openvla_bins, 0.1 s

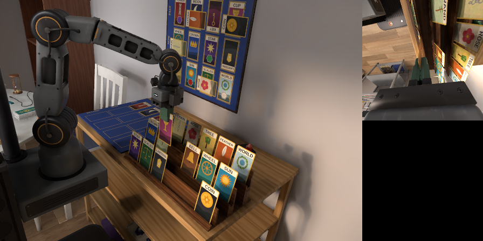R -50 -13 882, -9 91 41, 74 -22 63, 0. Base. Camera 635, 6 -90 -44

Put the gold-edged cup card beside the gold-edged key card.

124 115 146 126 127 130 0 128 128 128
